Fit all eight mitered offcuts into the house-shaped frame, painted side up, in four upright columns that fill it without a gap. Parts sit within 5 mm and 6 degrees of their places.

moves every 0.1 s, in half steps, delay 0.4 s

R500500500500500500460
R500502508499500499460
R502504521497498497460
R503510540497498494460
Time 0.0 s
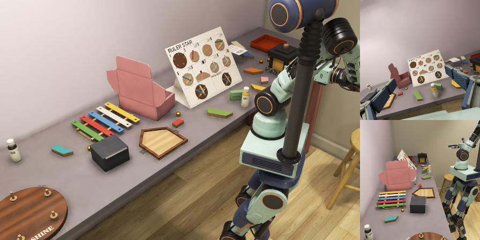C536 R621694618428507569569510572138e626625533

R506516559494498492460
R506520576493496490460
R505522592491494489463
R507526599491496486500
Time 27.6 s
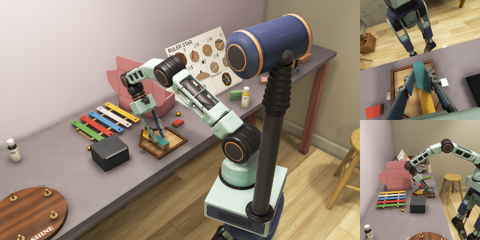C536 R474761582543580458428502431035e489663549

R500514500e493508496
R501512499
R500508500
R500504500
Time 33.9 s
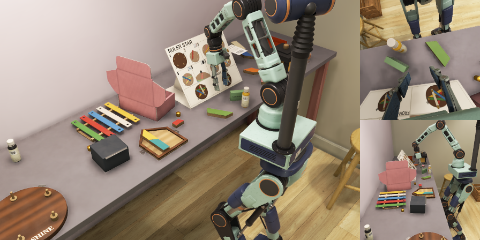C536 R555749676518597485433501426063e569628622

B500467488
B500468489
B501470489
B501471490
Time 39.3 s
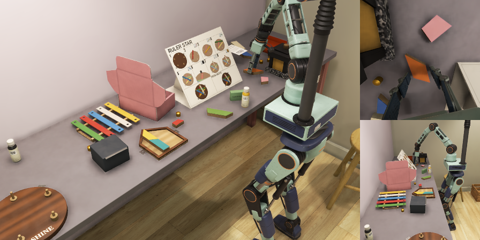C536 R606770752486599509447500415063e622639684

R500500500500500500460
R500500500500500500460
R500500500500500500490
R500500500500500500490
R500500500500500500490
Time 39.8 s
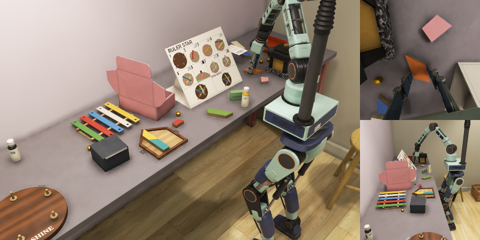C536 R606770752486599509447501415046e622639684

hold
hold
hold
hold
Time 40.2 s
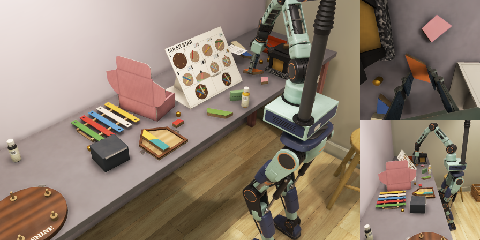C536 R606770752486599509447501415046e622639684

R500486500
R499470499
R494448492
R487432485
R473422468
R459422451499502501500
R447428437499504501500
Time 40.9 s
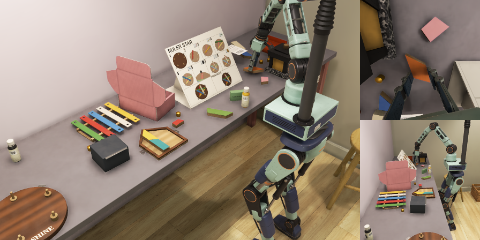C536 R605764752486599509447501415046e622636680

R444436431
R441444428499502499500
R437448427497504500500
R434450424
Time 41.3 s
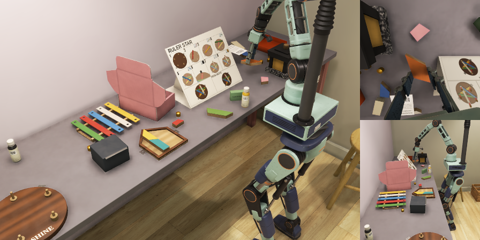C536 R598749744486599510446501416046e621628670

R436452423499502501500
R436458423500504500500
R434460421
R436462423497502500500
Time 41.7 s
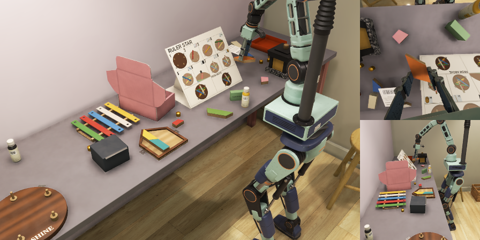C536 R583735726486599510444500417046e619618650

R434462421497504500500
R431464421499504501500
R433466420499504501500
R433468420
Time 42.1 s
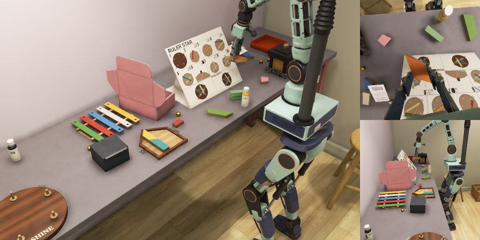C536 R571727712487599511442501419046e620615640

R433468420497502500500
R433470420497504500500
R431470419499504501500
R433472417499504501500
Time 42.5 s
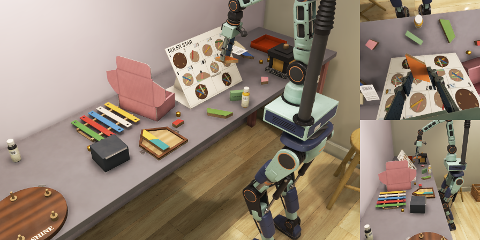C536 R554718692487599511439501421046e622613630

R431474419
R431476419499502501500
R431478416499504501500
R433478417499504501500
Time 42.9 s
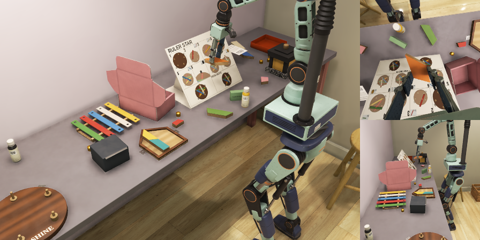C536 R541712677488599511437501422046e621613628

R431480419499504501500
R431482419499504501500
R431482419
R431484416497504500500
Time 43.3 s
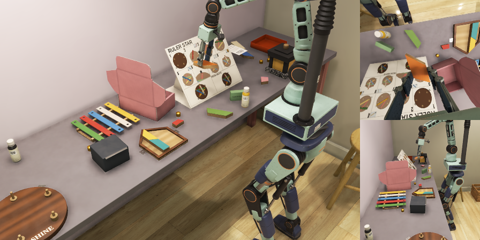C536 R524706657488599512434501424046e614614628

R431488416
R430492417500504500500
R431496419
R431502419499504501500
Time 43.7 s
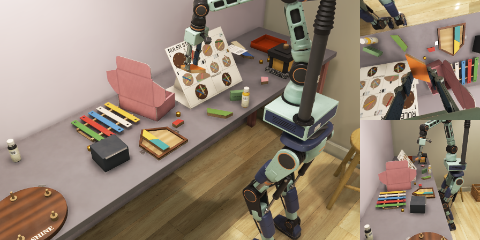C536 R508702639488599512432501427046e603617628

R431512419499504501500
R437532424499504501500
R444556434
R463580458
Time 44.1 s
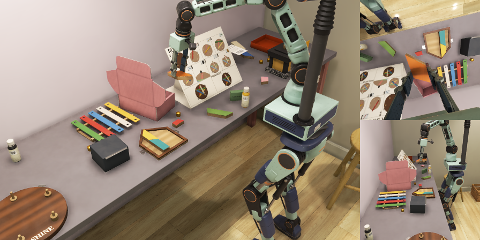C536 R492701621489599512430501429046e587624625

R481600479
R493608493499502501500
R499608499
R501610501
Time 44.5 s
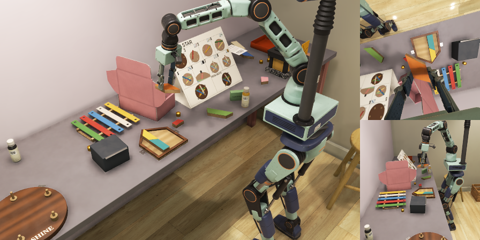C536 R481713608489599513429501430046e573634619

R501606501
R500592500
R501576499
R500554500
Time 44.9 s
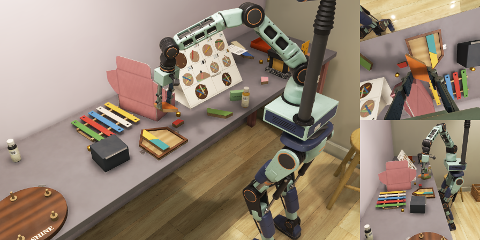C536 R480734607489599513428501431046e569638619

R500540500
R500522500
R503512500
hold
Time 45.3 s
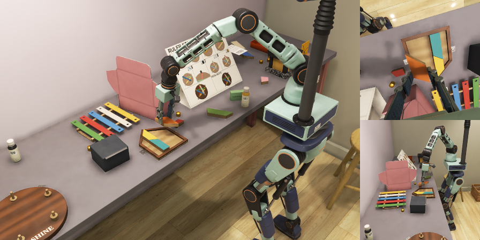C536 R480754607489599513428501431046e563645618

R500500500
hold
hold
hold
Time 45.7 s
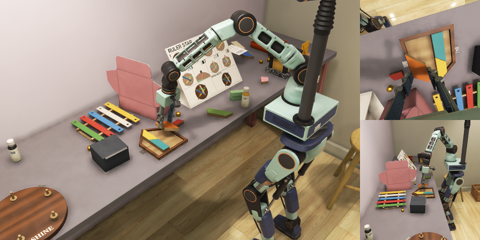C536 R480757607489599513428501430046e562646618

R493508507
R489518511501500499500
R490522513
R494520506503502500500
R499516501
R500514500
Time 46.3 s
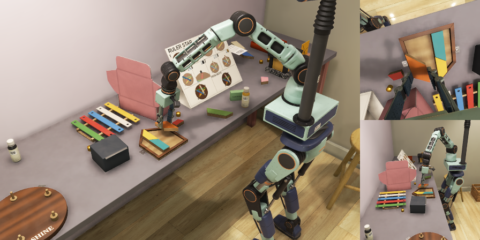C536 R479759608489599513428501430046e562646618

R500514503
R501514501
R500514500
R500514500
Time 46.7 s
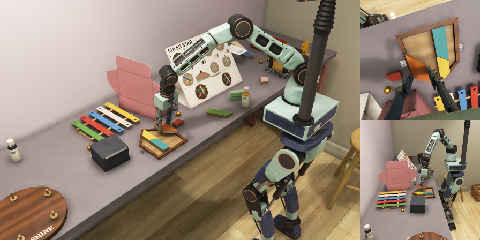C536 R478763609489598514428502431046e559650617

R501512501
R501508501
R500504503
R500502503500500500510
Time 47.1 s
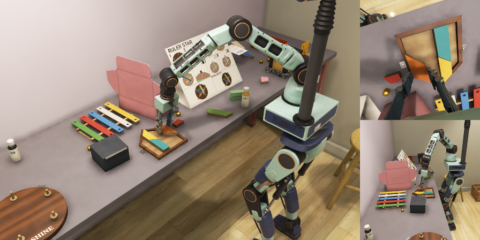C536 R478766609489598514428502431046e558651617

R500502500500500500507
hold
R500500500
hold
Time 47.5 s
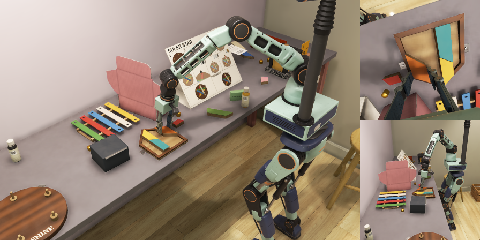C536 R478768610489598514428502431048e558652617

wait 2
R500486500
R500470500
R500446500
R500428500
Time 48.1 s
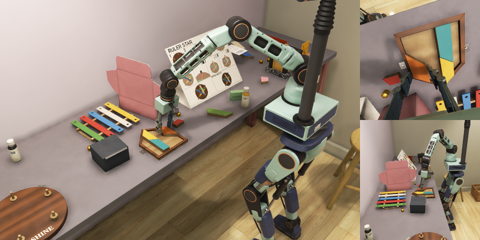C536 R478768610489598514428502431053e558652617

R500410500e526468511
R500398500
R500394500
R500394500
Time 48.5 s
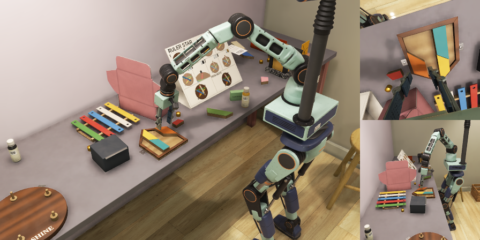C536 R478757610489598514428502431053e561647618

R499394501
R501394504
R509398517500506497500
R519404532499516499500
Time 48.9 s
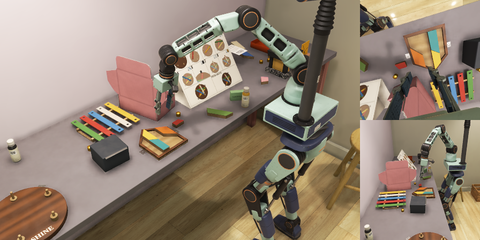C536 R478734609489598514428502431053e568640619

R530418552497524497500
R536428566496530499500
R540442573496536499500
R545452577494538500500
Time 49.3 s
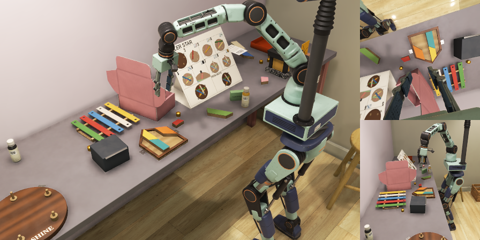C536 R480712613490599514424502435053e573634620

R545462577493536501500
R546468576494534503500
R545474575494536503500
R545476575496536504500
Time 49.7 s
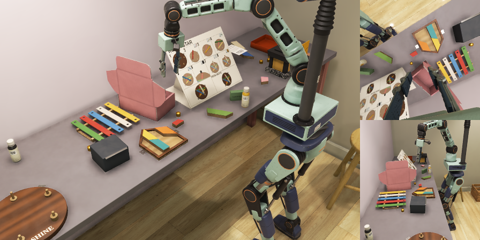C536 R488699626494599513411500454053e579630623

R543480576494536506500
R545484575493536507504
R545488575496536507500
R545490575497534509500
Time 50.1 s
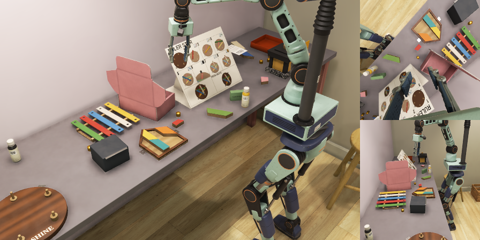C536 R500692645493599509402495483053e592622629

R543492573497534509500
R545494575496536510500
R543496573496536510500
R545498572496534507500
